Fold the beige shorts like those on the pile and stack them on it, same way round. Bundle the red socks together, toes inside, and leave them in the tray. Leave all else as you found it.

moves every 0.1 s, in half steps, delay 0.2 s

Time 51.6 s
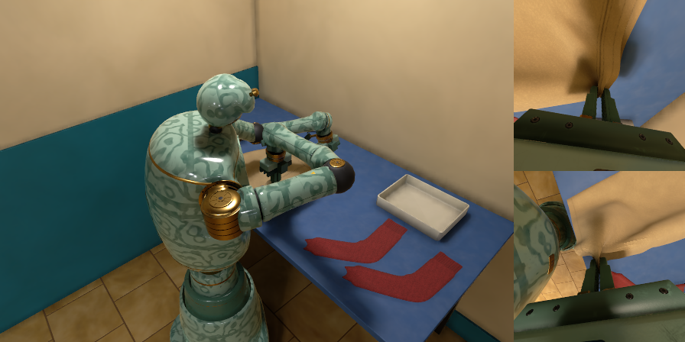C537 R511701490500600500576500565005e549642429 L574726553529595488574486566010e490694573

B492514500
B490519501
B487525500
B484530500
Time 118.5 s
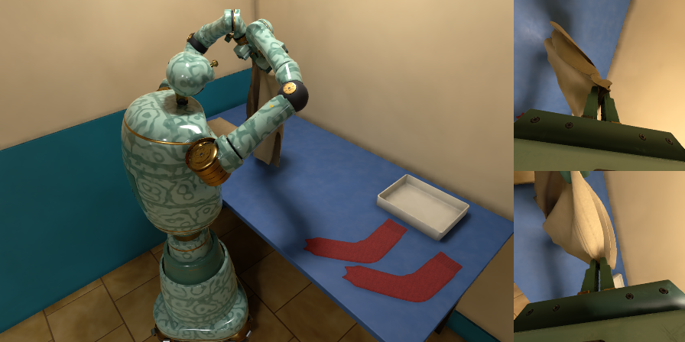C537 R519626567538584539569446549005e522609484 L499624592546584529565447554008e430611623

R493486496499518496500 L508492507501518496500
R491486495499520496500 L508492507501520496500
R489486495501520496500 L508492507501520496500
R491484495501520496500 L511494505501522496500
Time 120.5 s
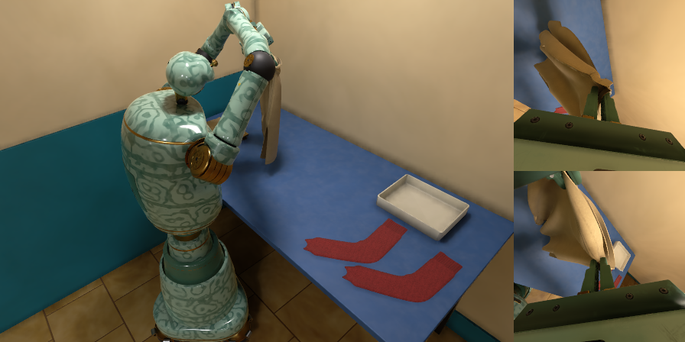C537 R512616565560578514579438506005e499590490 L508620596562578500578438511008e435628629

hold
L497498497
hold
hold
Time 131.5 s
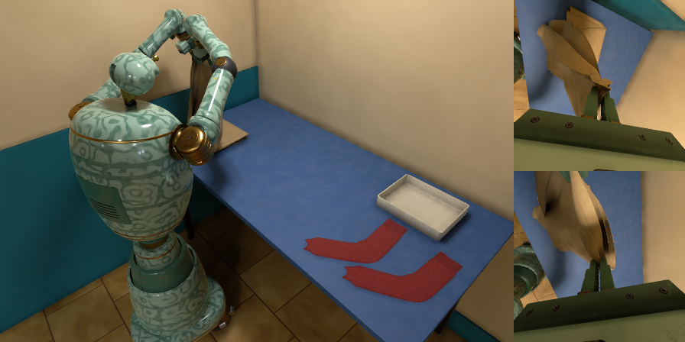C537 R448637622525592530569462562005e466611545 L426638645534592519567462564008e357629604

R475452478503502490500 L475462478501500490500e467498507
R474452475504502489500 L475462473502500488500e469502507
R475452473502502486500 L475462473502502488500e463498505
R473448471502502486500 L476460470502502488500e463494503
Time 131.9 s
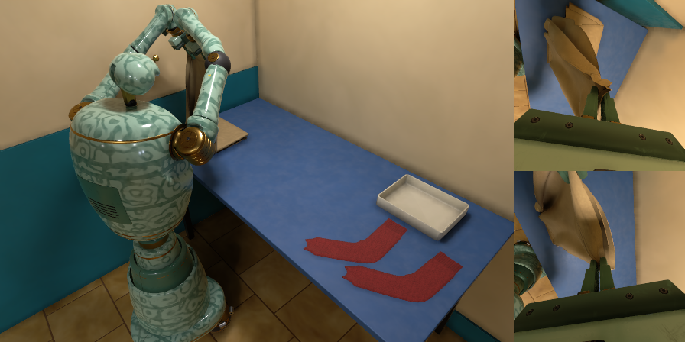C537 R442627617532590531566456560005e459604542 L421630641541589521564456563008e349629605

R471454470500502485500 L475468467500502487500
R473452473500502485500 L476464470500500485500
R473456471500502485500 L474468469500500485500
R474458469502502486500 L475468467502502486500
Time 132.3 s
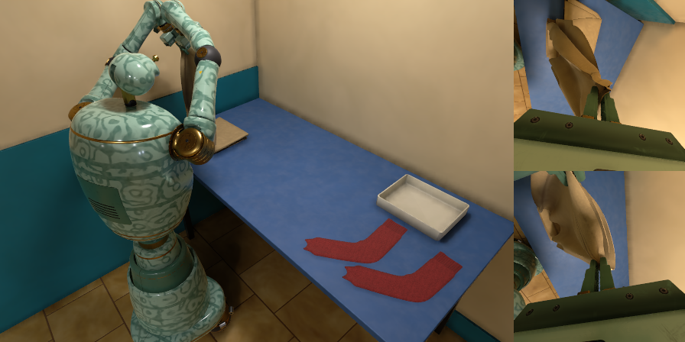C537 R437617612541586531562448559005e450598539 L416623635549584521560449562008e340628606

R473462471502502488500 L476472470502502488500
R477466474502502488500 L479478473500502487500
R478470477501502490500 L478480475499502489500
R481474480501502490500 L480484477500500492500
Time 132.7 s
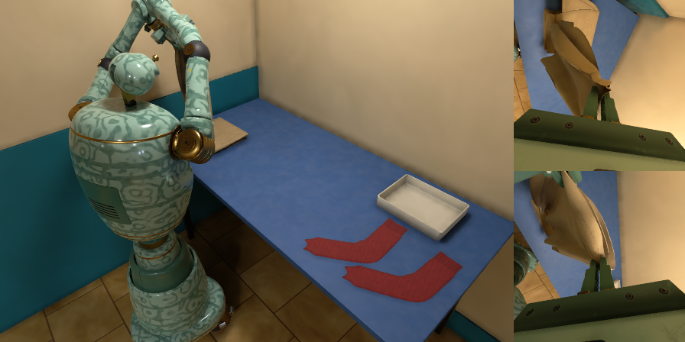C537 R432610607548582531558443558005e444595536 L412617630556580522556444561008e335629606

R485478481500502492500 L486484479500500492500
R491486487 L491490487
hold
hold
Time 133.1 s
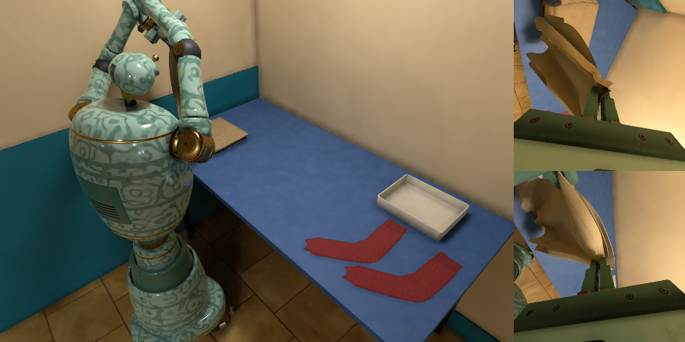C537 R428605602554578531555439557005e438592533 L408614625562576521552440561008e329629606

hold
hold
hold
hold
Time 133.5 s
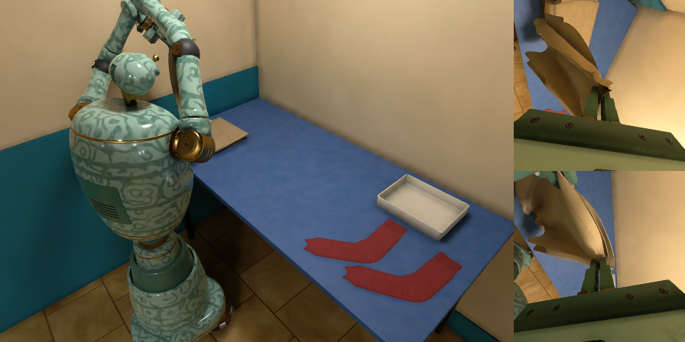C537 R428604602555578531555439557005e437592533 L407614625562575521552440561008e329629606

hold
hold
hold
hold
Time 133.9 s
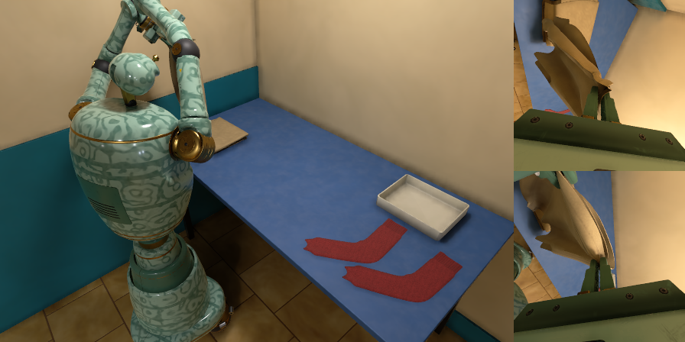C537 R428604602555578531555439557005e437592533 L407614625562575521552440561008e329629606

hold
hold
hold
hold
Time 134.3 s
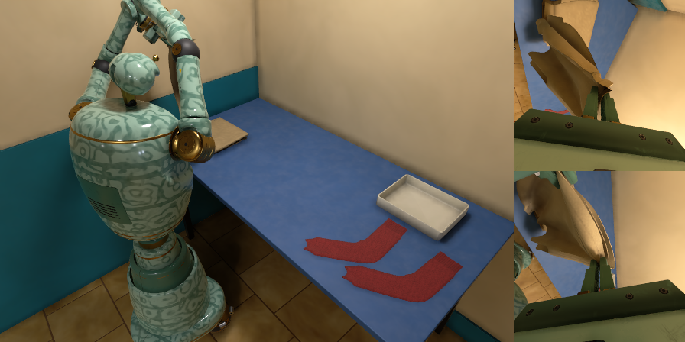C537 R428604602555578531555439557005e437592533 L407614625562575521552440561008e329629606

hold
hold
hold
hold
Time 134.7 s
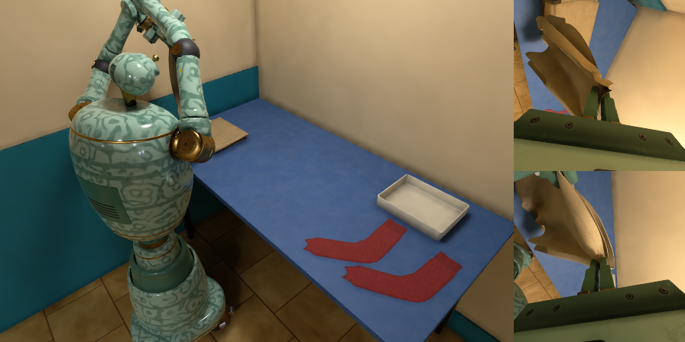C537 R428604602555578531555439557005e437592533 L407614625562575521552440561008e329629606

hold
hold
hold
hold
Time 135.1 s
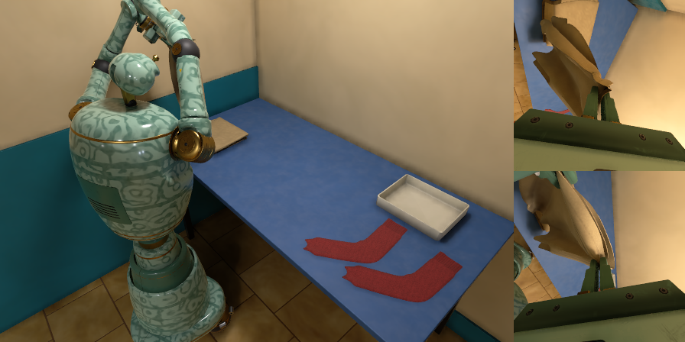C537 R428604602555578531555439557005e437592533 L407614625562575521552440561008e329629606

hold
hold
hold
hold
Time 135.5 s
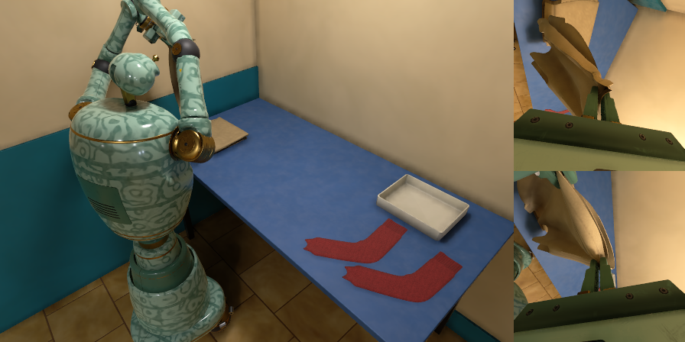C537 R428604602555578531555439557005e437592533 L407614625562575521552440561008e329629606

hold
hold
hold
hold
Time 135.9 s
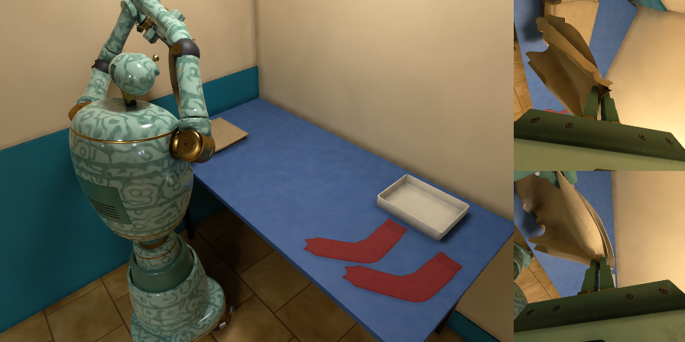C537 R428604602555578531555439557005e437592533 L407614625562575521552440561008e329629606

hold
hold
hold
hold
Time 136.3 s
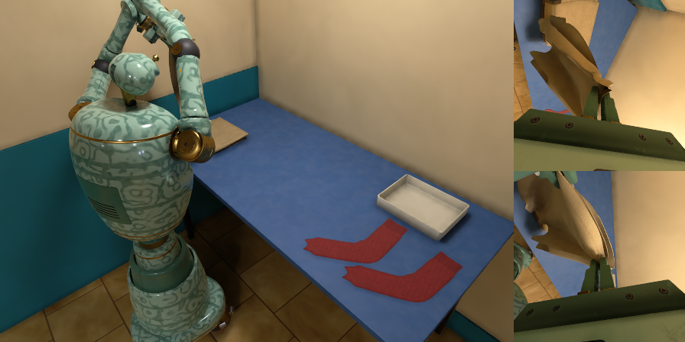C537 R428604602555578531555439557005e437592533 L407614625562575521552440561008e329629606

hold
hold
hold
hold
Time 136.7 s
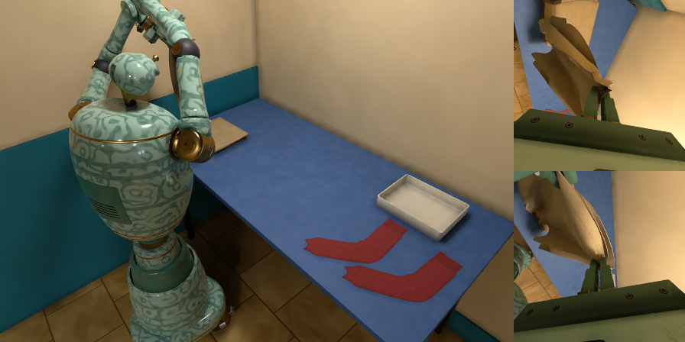C537 R428604602555578531555439557005e437592533 L407614625562575521552440561008e329629606

hold
B500499499
B499496490
B498491474
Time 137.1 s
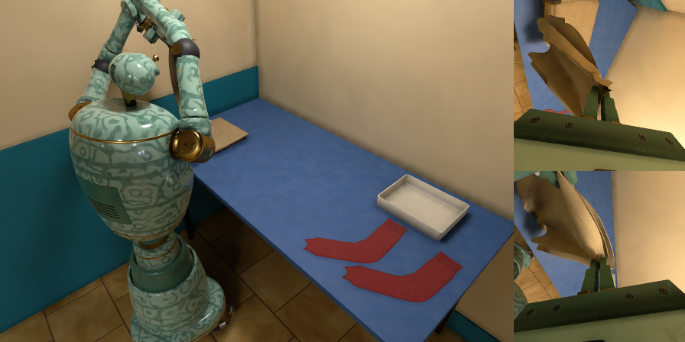C537 R428604602555578531555439557005e437592533 L407614625562575521552440561008e329629606

B497484457
B496479444
L508498494502500501500 B494476435
L501498496 B494474431
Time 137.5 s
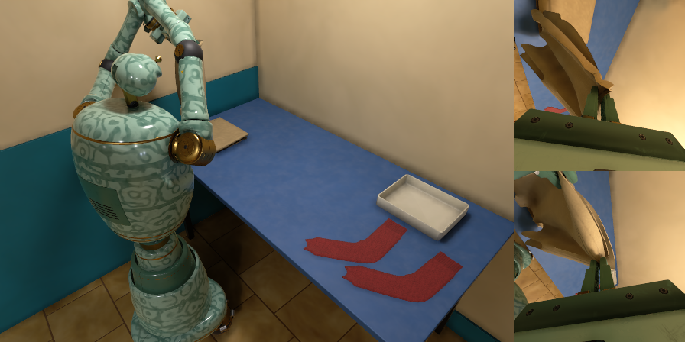C537 R441604595557578526560439552005e447592523 L423614619564575515557440556008e347630608

R495496496 B494474432
B495477439
B496482450
B497487465
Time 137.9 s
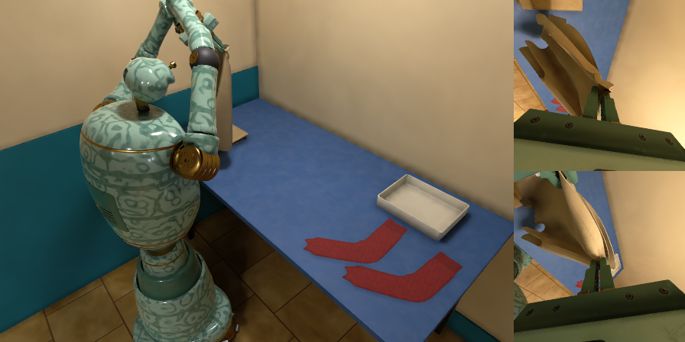C537 R469604574561578515569439539005e460592503 L456614602566575503567440544008e378630606

B499493482
hold
hold
hold
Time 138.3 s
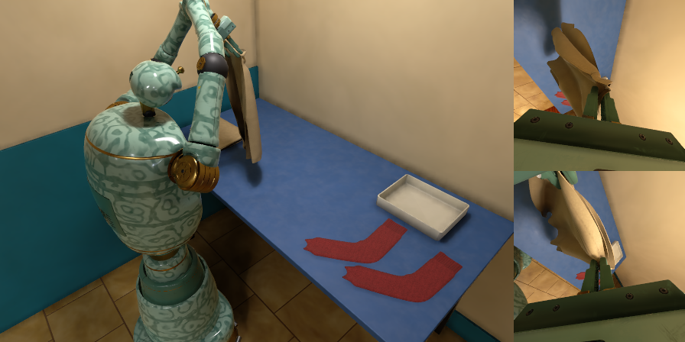C537 R480604564562578509572439533005e464592496 L469614592566575497570440538008e389630604

hold
hold
hold
hold
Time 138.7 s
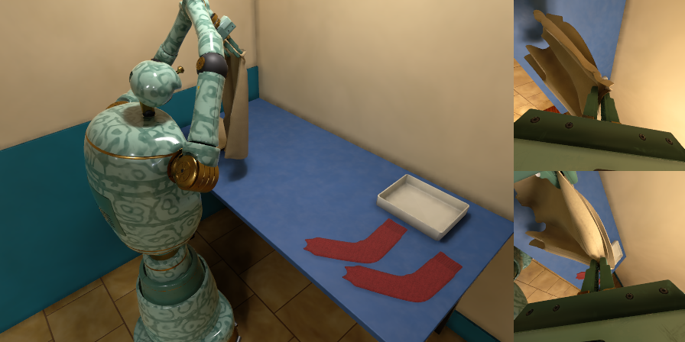C537 R480604564562578509572439533005e464592496 L469614593566575497570440538008e389630604

hold
hold
hold
hold
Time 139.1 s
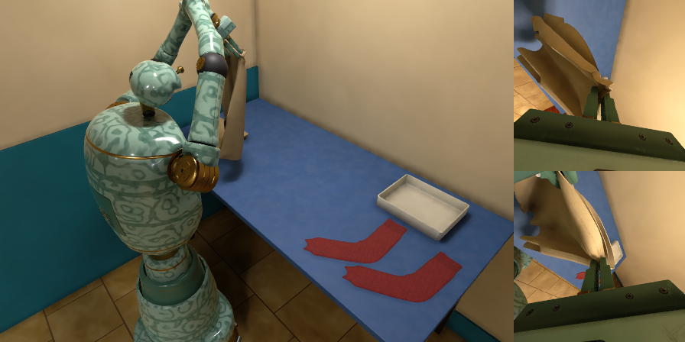C537 R480604564562578509572439533005e464592496 L469614593566575497570440538008e389630604

hold
hold
hold
hold
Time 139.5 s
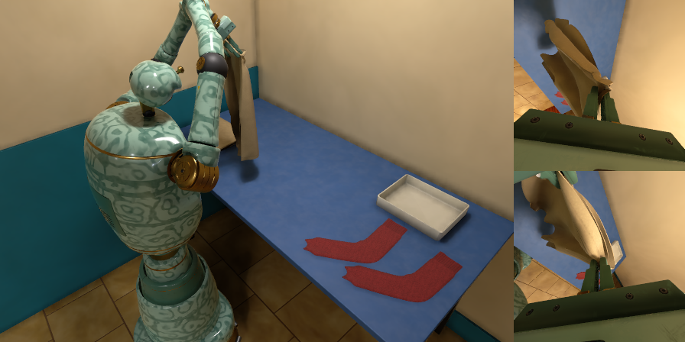C537 R480604564562578509572439533005e464592496 L469614593566575497570440538008e389630604

hold
hold
hold
hold
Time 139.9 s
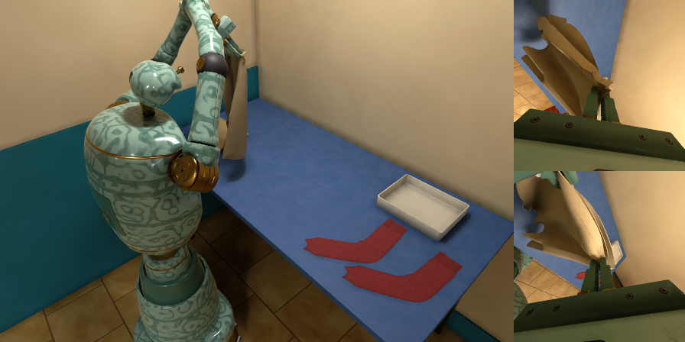C537 R480604564562578509572439533005e464592496 L469614593566575497570440538008e389630604

hold
hold
hold
hold
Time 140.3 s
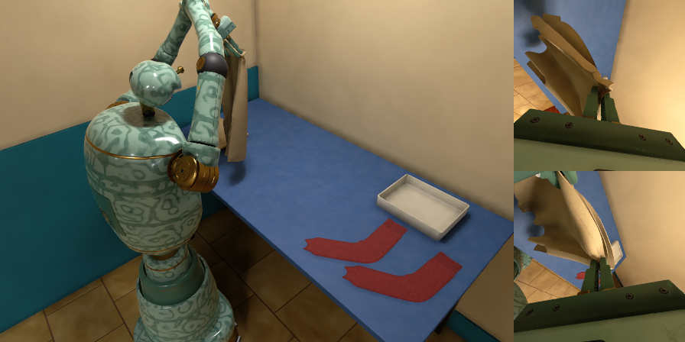C537 R480604564562578509572439533005e464592496 L469614593566575497570440538008e389630604

hold
hold
hold
hold
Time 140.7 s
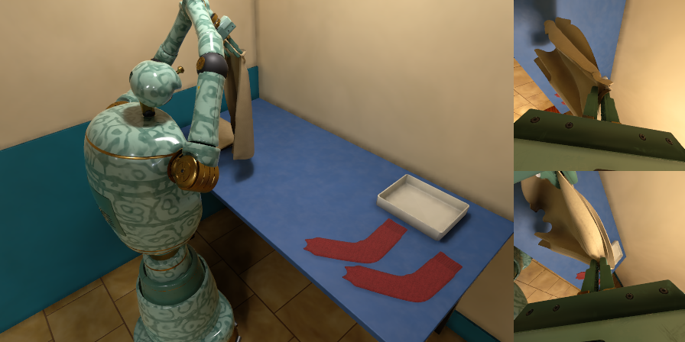C537 R480604564562578509572439533005e464592496 L469614593566575497570440538008e389630604

hold
hold
hold
hold
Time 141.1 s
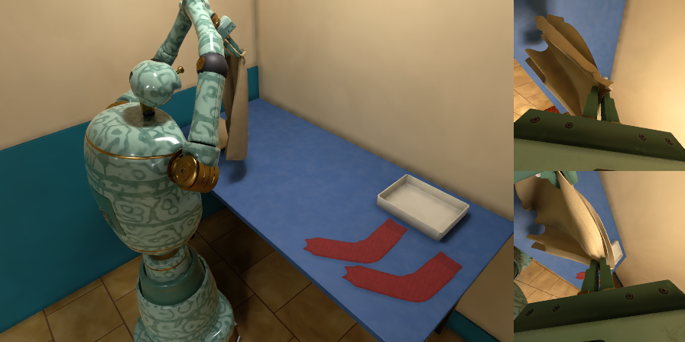C537 R480604564562578509572439533005e464592496 L469614593566575497570440538008e389630604

hold
hold
hold
hold
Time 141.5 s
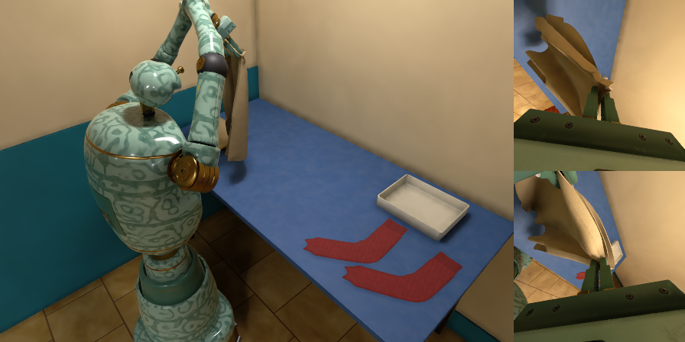C537 R480604564562578509572439533005e464592496 L469614593566575497570440538008e389630604

hold
hold
hold
B496499499
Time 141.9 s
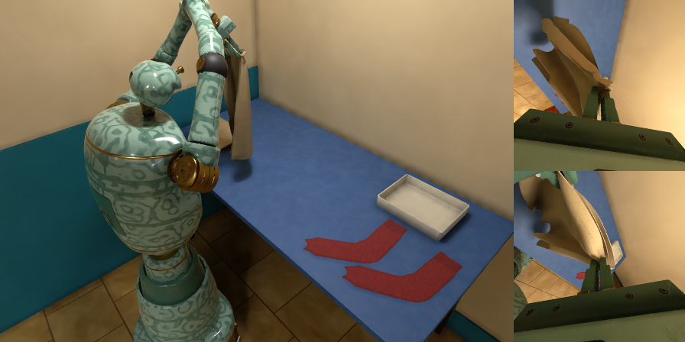C537 R480604564562578509572439533005e464592496 L469614593566575497570440538008e389630604

B485498497
B470496495
B456494492
B446493491
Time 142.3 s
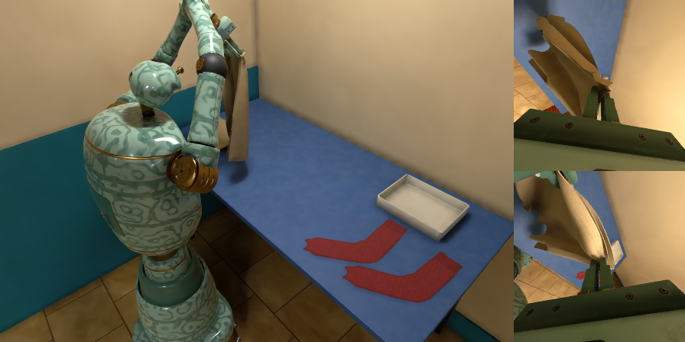C537 R479605563562578509572439533005e462592494 L469615591566575497571440538008e388630602

B441493490
B441493490
B444493490
B452494491
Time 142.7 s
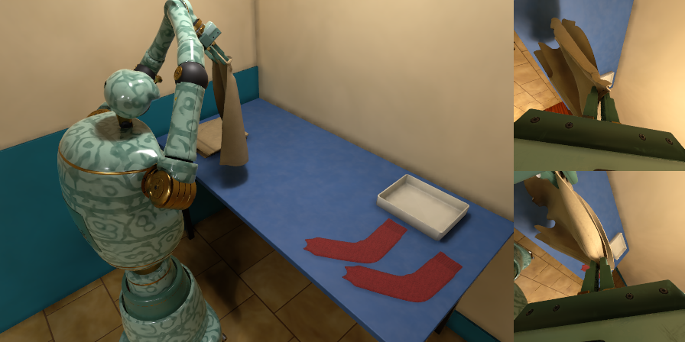C537 R467604543562578508573439531005e449592476 L457614572566575495571440536008e378630586

B464495494
B478497496
hold
hold
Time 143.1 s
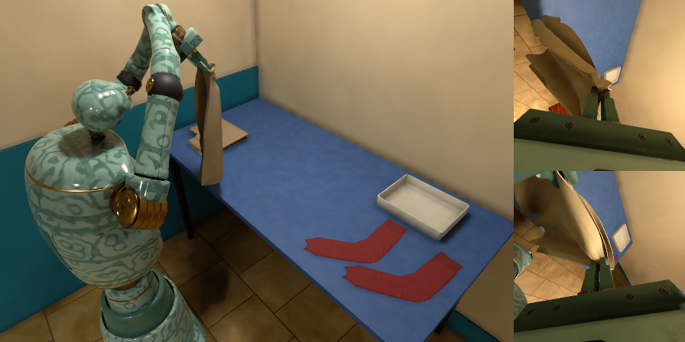C537 R455604524563578506573438529005e436592457 L446613553566575494572439534008e367630569

hold
hold
hold
R499500498 L497498497
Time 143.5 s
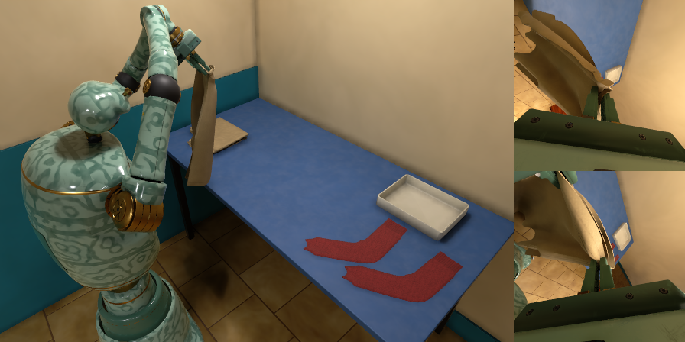C537 R455604524562578505574439529005e435592457 L446614553566575493572440534008e367630569

R500504494500496500500 L496502493502498501500
R498506485502492501500 L491504483502494501500
R496506474504490501500 L486504471502492501500
R495508467504488501500 L483504466504490499500
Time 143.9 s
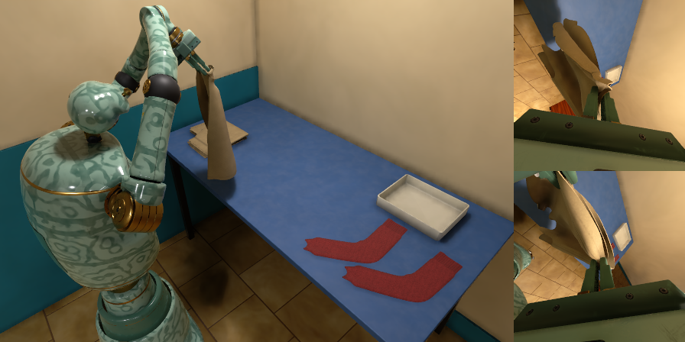C537 R455605524563578506573439530005e437591456 L446614553566575494572440534008e366630569

R495510467502486501500 L481506465504488499500
R495512467504484501500 L480506464504488501500
R495514467504482501500 L477508459504488501500
R497514463504482501500 L476506455504486501500
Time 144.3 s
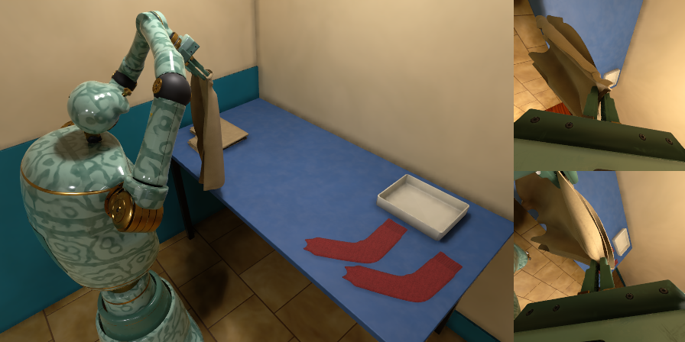C537 R454607518562577515569438536005e449587445 L442616546566575502569438539008e362627570

R495514463504482501500 L479506454504486501500
R495514463504482501500 L478506456506486502500
R493514467501482502500 L477508458506486502500
R495514467501484502500 L479506458504486499500
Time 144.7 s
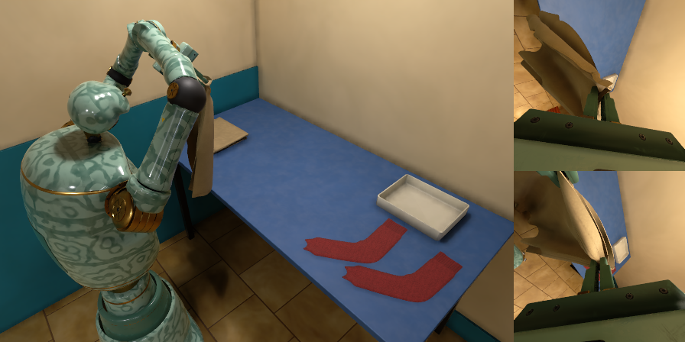C537 R454610511559577525565436542005e457588438 L438618538565575510565438543008e360623569

R494512471502486501500 L482506463502488499500
R496510474502486501500 L483504466502490501500
R494508477502488501500 L484504470502490501500
R498508480502490501500 L487502473504492501500
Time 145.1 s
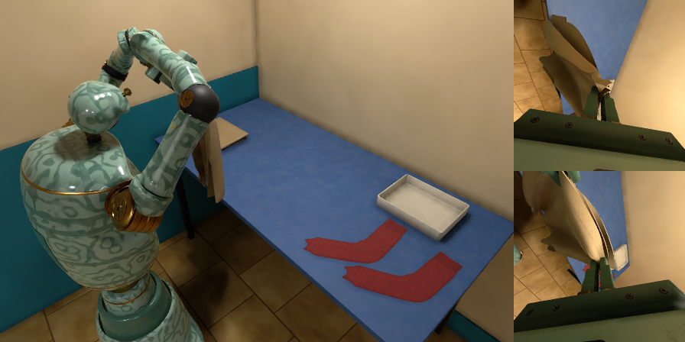C537 R452614504555577534560436548005e467590430 L434620529563575519560436548008e358615566

R497504489 L492500485e506490494
R499500496500498500500
hold
hold
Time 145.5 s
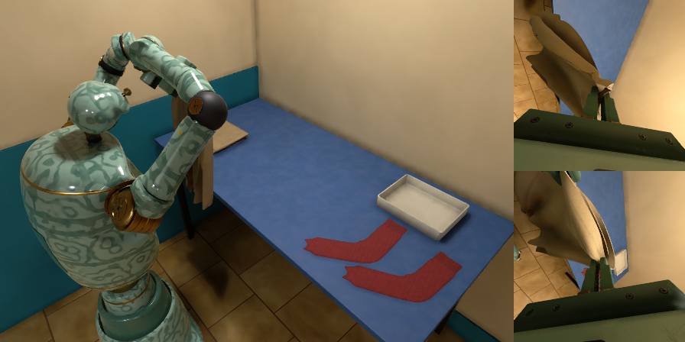C537 R452615501552576538557436551005e469591427 L432620525562575524559436550008e359612564

L499498498
hold
hold
R497498497 L499498498
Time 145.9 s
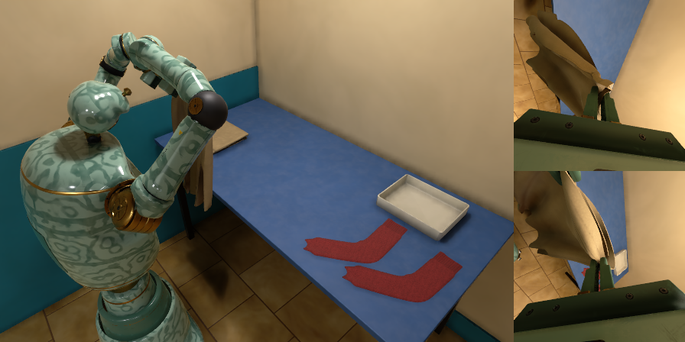C537 R452615501552576538557436551005e469591427 L431621525562575523559436550008e359612564

L499498498
hold
hold
hold
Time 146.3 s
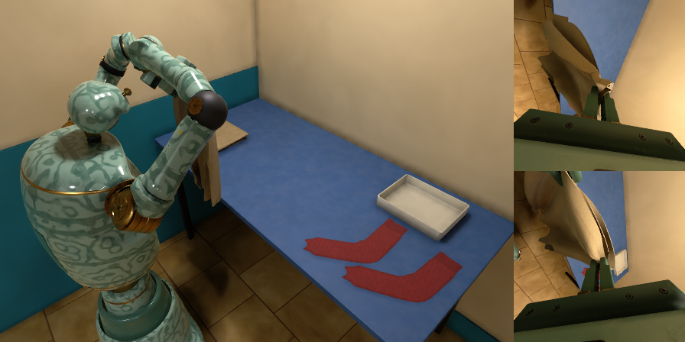C537 R452615501552576538557436551005e469591427 L431621524562575523559436549008e359612564

hold
hold
hold
hold
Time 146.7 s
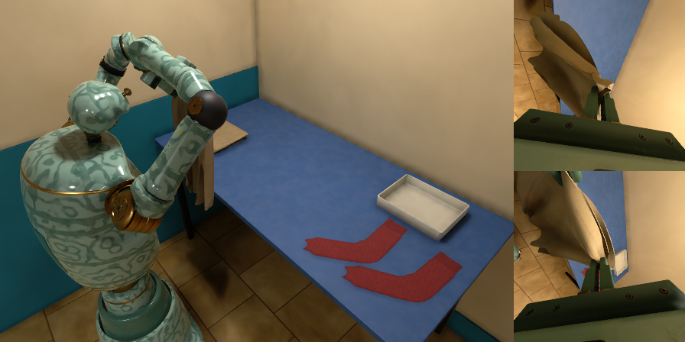C537 R452615501552576538557436551005e469591427 L432621525562575523559436549008e359612564

hold
hold
hold
hold
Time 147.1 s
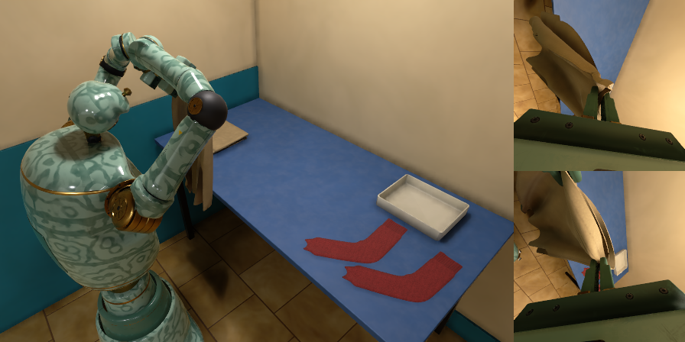C537 R452615501552576538557436551005e469591427 L432621525562575523559436550008e359612564

hold
hold
hold
hold
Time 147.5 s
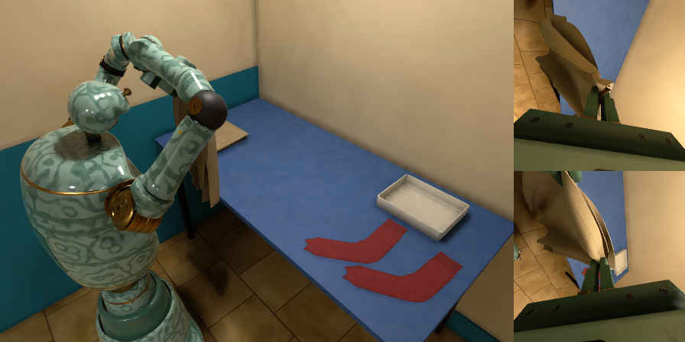C537 R452615501552576538557436551005e469591427 L432621525562575523559436549008e359612564

hold
hold
hold
hold
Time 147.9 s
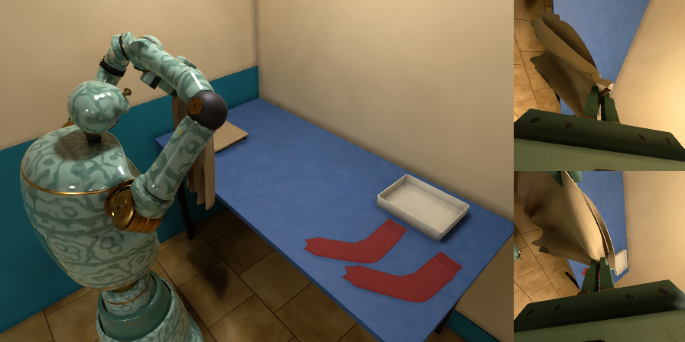C537 R452615501552576538557436551005e469591427 L432621525562575523559436550008e359612564

hold
hold
hold
hold
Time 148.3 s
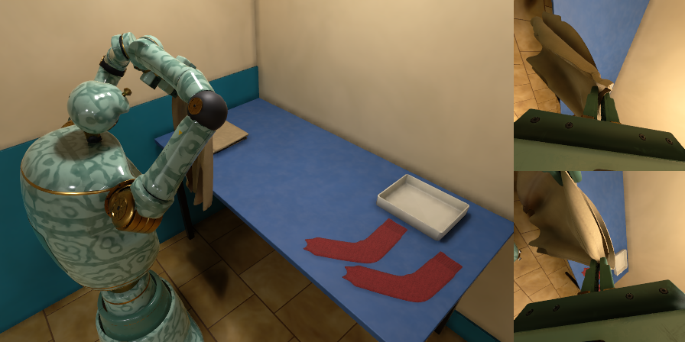C537 R452615501552576538557436551005e469591427 L432621525562575523559436549008e359612564

hold
hold
hold
hold
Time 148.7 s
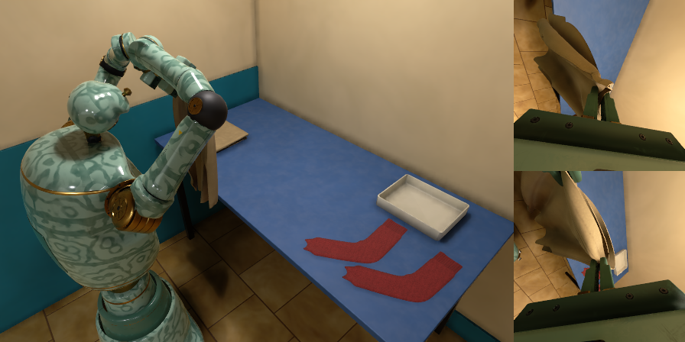C537 R452615501552576538557436551005e469591427 L432621525562575523559436549008e359612564

hold
hold
hold
hold
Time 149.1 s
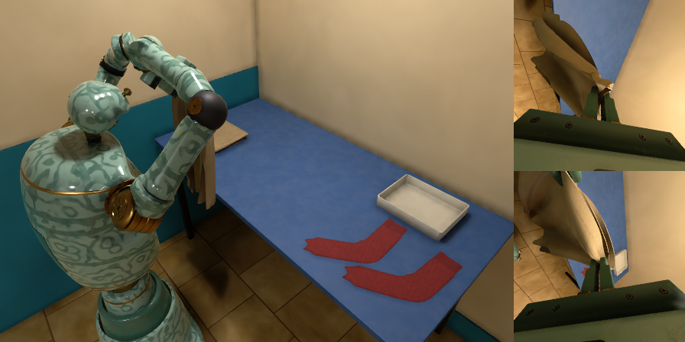C537 R452615501552576538557436551005e469591427 L432621525562575523559436549008e359612564

hold
hold
hold
hold
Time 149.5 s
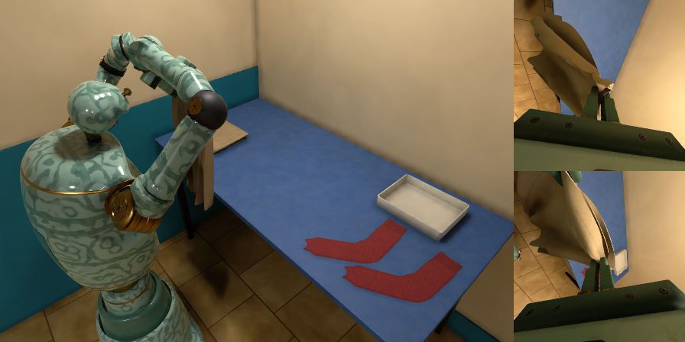C537 R452615501552576538557436551005e469591427 L432621525562575523559436549008e359612564

hold
hold
hold
hold
